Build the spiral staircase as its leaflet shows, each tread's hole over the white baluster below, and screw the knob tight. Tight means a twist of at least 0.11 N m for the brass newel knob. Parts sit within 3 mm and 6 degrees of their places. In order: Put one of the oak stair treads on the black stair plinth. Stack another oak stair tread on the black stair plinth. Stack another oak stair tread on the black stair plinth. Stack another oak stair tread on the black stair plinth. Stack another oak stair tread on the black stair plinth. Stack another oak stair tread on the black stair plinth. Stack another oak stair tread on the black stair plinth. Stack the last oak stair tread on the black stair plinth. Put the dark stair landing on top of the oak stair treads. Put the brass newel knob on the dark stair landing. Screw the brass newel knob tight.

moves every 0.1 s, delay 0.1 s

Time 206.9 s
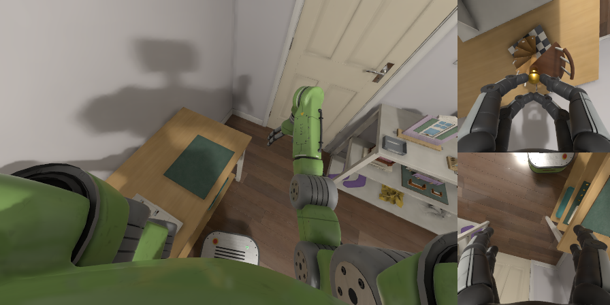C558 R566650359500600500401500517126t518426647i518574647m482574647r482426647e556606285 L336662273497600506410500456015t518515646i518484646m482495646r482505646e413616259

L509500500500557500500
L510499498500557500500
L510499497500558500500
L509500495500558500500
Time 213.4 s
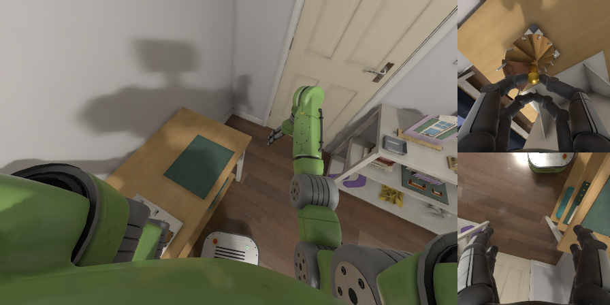C558 R566650359500600500401500517126t518426647i518574647m482574647r482426647e556605285 L340662264502600493597500525015t519515646i518483646m482495645r482505645e411624260

L493499499500557500500
L493499501501557500500
L494499503501558500500
L495499505500558500500
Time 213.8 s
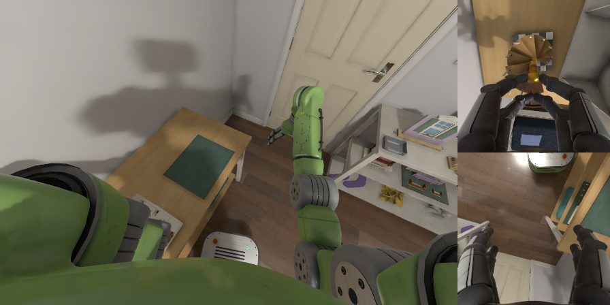C558 R566650359500600500401500517126t518426647i518574647m482574647r482426647e556605285 L336662265496600494582500443015t519515646i518484646m482495645r482505645e412622260

L496499506500558500500
L498499507500557500500
L500499507500557500500
L501499508500557500500
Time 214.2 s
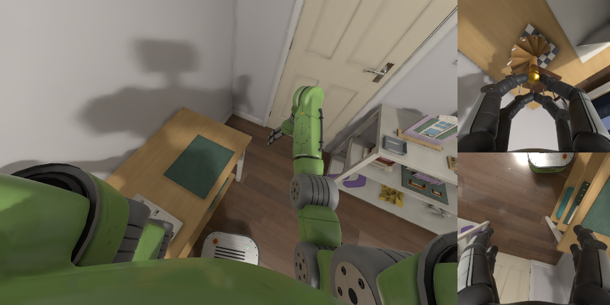C558 R566650359500600500401500517126t518426647i518574647m482574647r482426647e556605285 L334662268493600499511499401015t518515646i518484646m482495645r482505645e412620260

L503499507501557500500
L505499507501558500500
L507499506500557500500
L508499505500557500500
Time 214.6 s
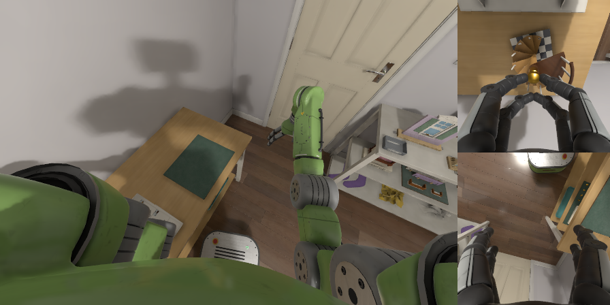C558 R566650359500600500401500517126t518426647i518574647m482574647r482426647e556605285 L335662272494600504432499427015t519515646i518484646m482495645r482505645e413617259

L509499503500558499500
L510499501500558499500
L510499500500557500500
L510499498500557500500
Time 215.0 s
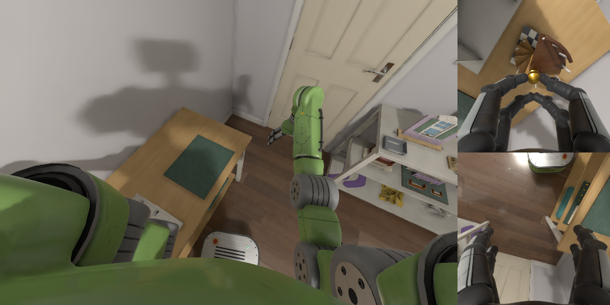C558 R566650359500600500401500517126t518426647i518574647m482574647r482426647e556605285 L338662273500600507400500494015t519515646i518484646m482495645r482505645e414614259

L510499496500557500500
L509499494500557500500
L508499493500558499500
L506499491500558499500
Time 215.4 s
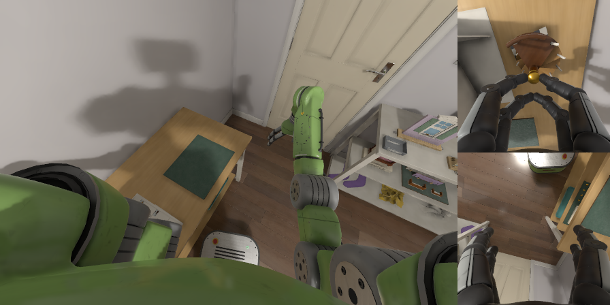C558 R566650359500600500401500517126t518426647i518574647m482574647r482426647e556605284 L342662271505600504438500578015t519515646i518484646m482495645r482505645e415608259

L505499491500558500500
L503499490500557500500e501494500
L501500490500557500500
L499500490500558500500e500498500
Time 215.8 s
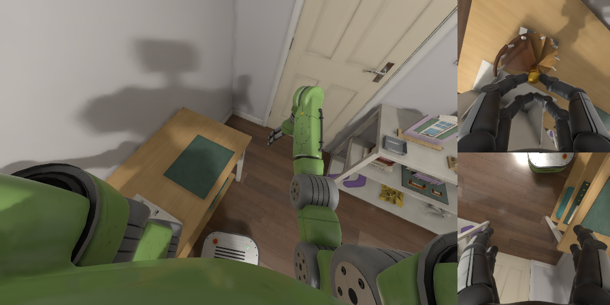C558 R566650359500600500401500517126t518426647i518574647m482574647r482426647e556605285 L343662268507600499519500598015t519515646i518484646m482495645r482505645e415604259

L498499492500551500500t500489496i500515494m500515493r500486493e500500500
L499499495500529500500t500497499i500504499m500504499r500496499e500500501
L500499498500509500500t500501500i500499500m500499500r500501500e500499500
Lt500502500i500499500m500499500r500501500
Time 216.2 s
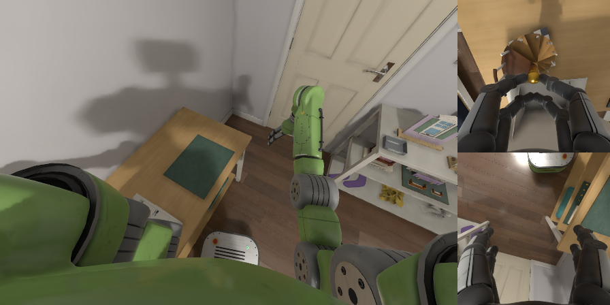C558 R565649359500600500401500517126t518426647i518574647m482574647r482426647e556605285 L342662266506600496562500579018t519516646i518482646m482494646r482506646e415604259

L501500499i500498499m500498499r500502499
Lt500502500i500498500r500502500
Lt500506500i500494500m500492500r500508500
Lm500488501r500512501
Lt500503500i500497501
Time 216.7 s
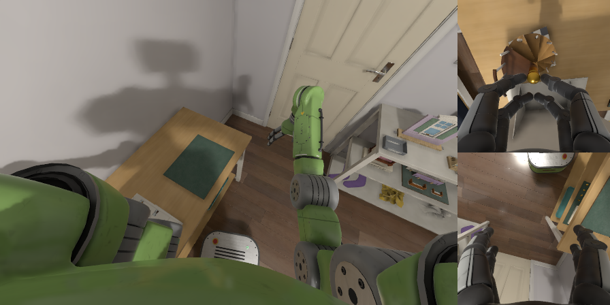C558 R565650359500600500401500517126t518426647i518574647m482574647r482426647e556605285 L342662266506600496561500579026t519521646i518479646m482489646r482511646e415604259

Lt500499500i500500501m500492500
L502499501500486500500i500503500m500496500r500503500
L503499504500464500500i500503500
L503498506500450500500r500501500
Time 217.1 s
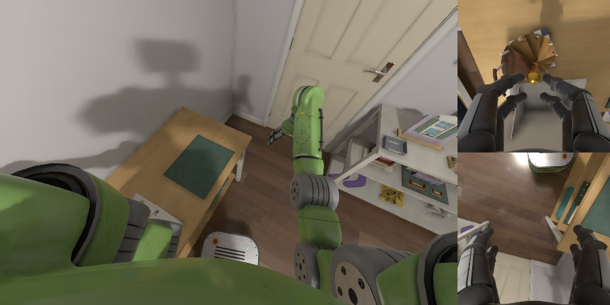C558 R565649359500600500401500517126t518426647i518574647m482574647r482426647e556605285 L342662267506600496549500587027t519521646i518478647m482480646r482520647e415605259

L502499506500446501500
L501499506500446501500
L500500507500446500500
L498499506501446500500
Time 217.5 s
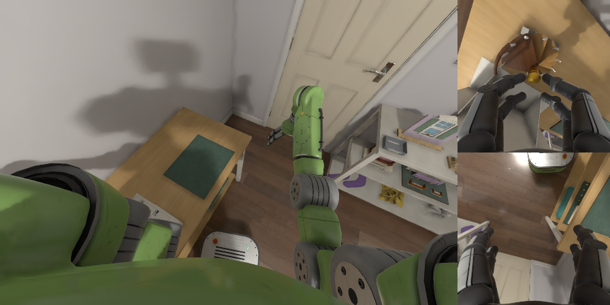C558 R566649359500600500401500517126t518426647i518574647m482574647r482426647e556605285 L343662270506600502471500596026t519521646i518479647m482479646r482520646e414610259

L496499505501445500500
L495499504500445500500
L494499503500446500500
L494500501500446500500
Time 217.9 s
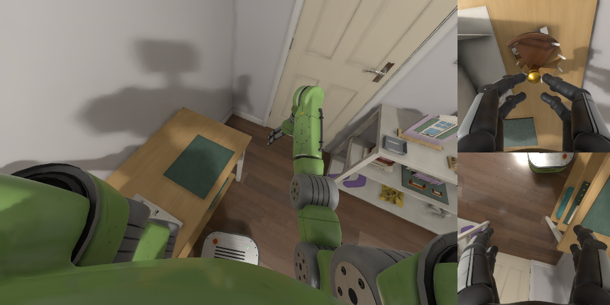C558 R565649359500600500401500517126t518426647i518574647m482574647r482426647e556605285 L340662273503600506411500545026t519521646i518479647m482479646r482520646e413616259

L493499500500445500500
L493499498500446500500
L493499497500446501500
L494499495500446501500
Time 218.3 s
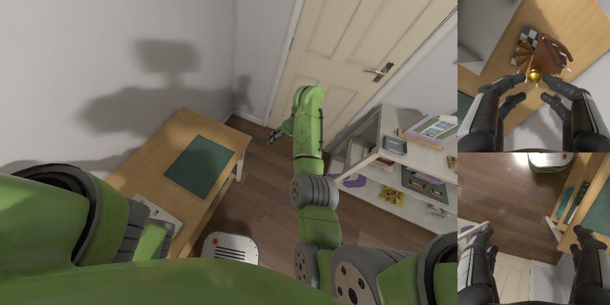C558 R566649359500600500401500517126t518426647i518574647m482574647r482426647e556605285 L337662273498600506406500466026t519521646i518479647m482479646r482520646e412621259

L495499494501446500500
L497499493501445500500
L497499492500445500500
L499500491500446500500
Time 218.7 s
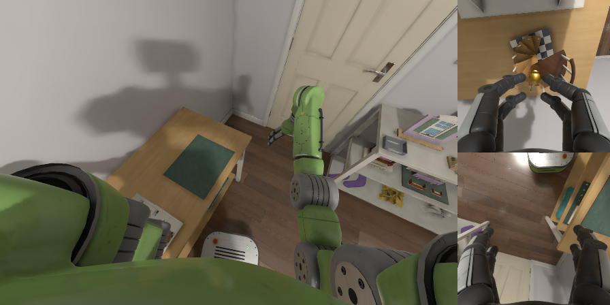C558 R566649359500600500401500517126t518426647i518574647m482574647r482426647e556605285 L335662271494600503460500408026t519521646i518479647m482479646r482520646e411624260

L500499491500446500500
L502499491500446500500
L503499492500445500500
L505499492500445500500
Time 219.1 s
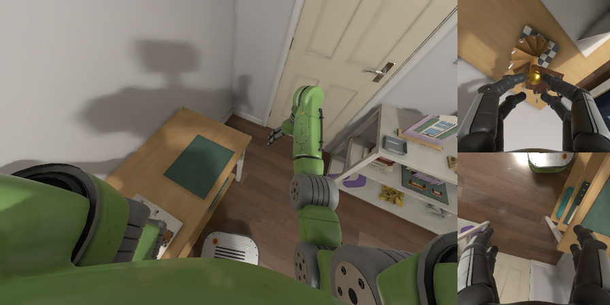C558 R566649359500600500401500517126t518426647i518574647m482574647r482426647e556605285 L335662267494600497539500408026t519521646i518479647m482479646r482520646e410627260

L506499493500446500500
L507500495500446500500
L508499496500446500500
L508499497500446500500
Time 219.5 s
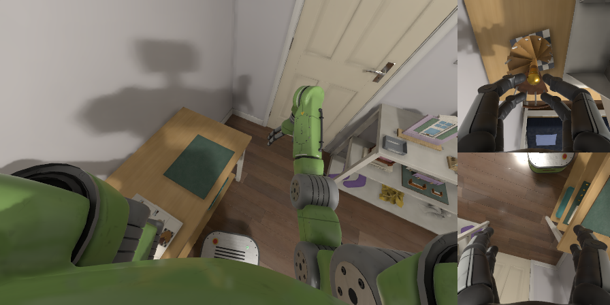C558 R566649359500600500401500517126t518426647i518574647m482574647r482426647e556605285 L337662265497600494590500456026t519521646i518479647m482479646r482520646e410628260

L509499498500446500500
L509499500500446500500
L508499502500446500500i500501500
L506499502500459500500t500495500i500505500m500504500r500495500
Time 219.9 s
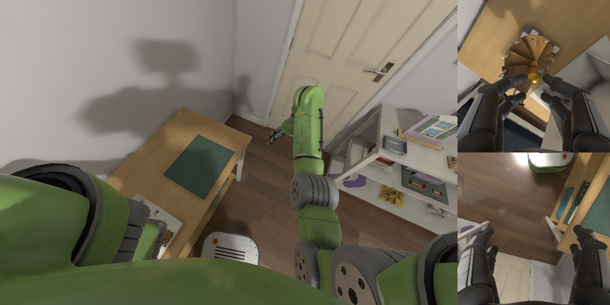C558 R566649359500600500401500517126t518426647i518574647m482574647r482426647e556605285 L341662265503600493590500544026t519521646i518479647m482479646r482520646e411624260

L503499500500481500500
L501500499i500505500m500504500r500495500
Lt500495500i500500499m500504500r500495500
Lt499500500m500504500r500495500
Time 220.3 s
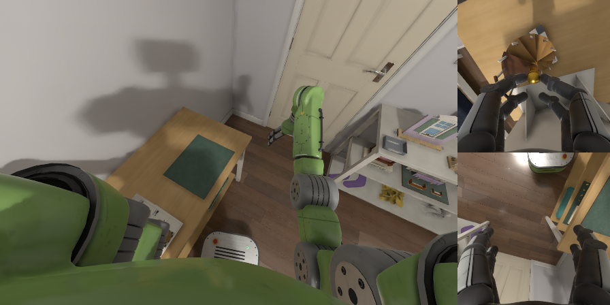C558 R566649359500600500401500517126t518426647i518574647m482574647r482426647e556605285 L341662266505600494575500566019t519517647i518482647m482483646r482516647e411624260

Li500499500m500504500r500495500
Lt500501500m500504500r500495500
Lm500504500r500495500
Lm500504500r500495500
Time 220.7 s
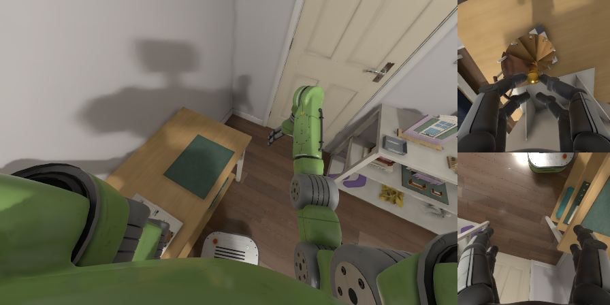C558 R565650359500600500401500517126t518426647i518574647m482574647r482426647e556605285 L341662266505600494575500566020t518517647i518480647m482487646r482511647e411624260

Lm500505500r500495500
Lm500505500r500496500
Lm500505500
Lt500498499i500503499m500502499r500497499
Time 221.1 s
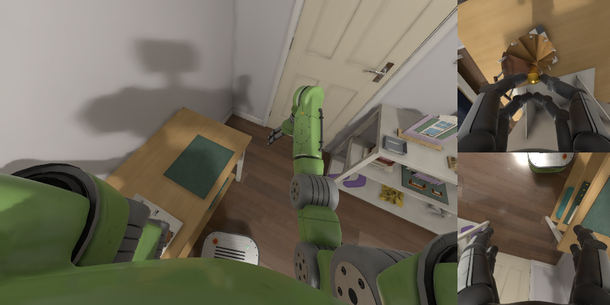C558 R566649359500600500401500517126t518426647i518574647m482574647r482426647e556605285 L341662266505600494575500566021t519517647i518481647m482492647r482506647e411624260

Lt500485495i500521492m500518491r500481490
Lt500475488i500535482m500531479r500467478
Lt500470483i500542474m500538471r500461469
L499499498500515500500r500462470
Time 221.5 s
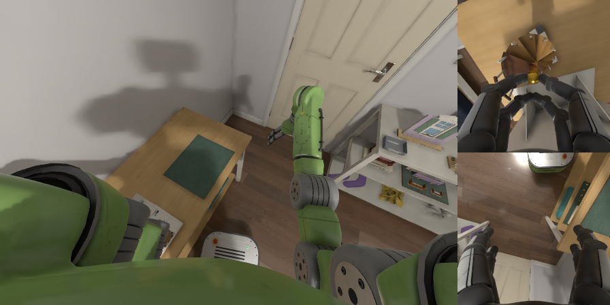C558 R566649359500600500401500517126t518426647i518574647m482574647r482426647e556605285 L341662266505600494575500566015t519514646i518483646m482494645r482504646e411624260

L496499496500538500500
L494499496501552500500t500472484m500537473r500462471
L493499497501557500500
L492499499500557501500
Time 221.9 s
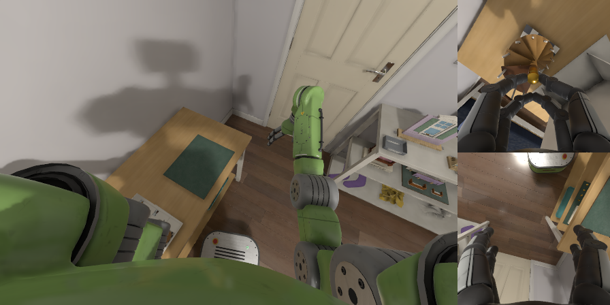C558 R565649359500600500401500517126t518426647i518574647m482574647r482426647e556605285 L339662265502600493599499515014t519514646i518483646m482494645r482503646e411623260

L492499501500557501500
L493499503500557500500
L494499505500557500500
L495499506500557500500
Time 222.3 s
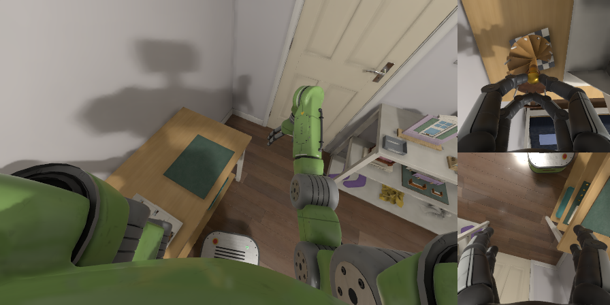C558 R565649359500600500401500517126t518426647i518574647m482574647r482426647e556605285 L335662266495600495569500427014t519514646i518484646m482494645r482503646e412621260

L497499507500557500500
L499499508500557500500
L501499509501557500500
L503499508501557500500
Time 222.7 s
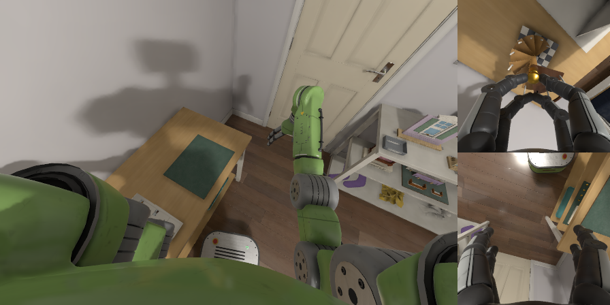C558 R565649359500600500401500517126t518426647i518574647m482574647r482426647e556605285 L334662269493600499501499400014t519514646i518484646m482494645r482503646e412620260

L505499508500557500500
L506499507500557500500
L508499506500557499500
L509499504500557499500
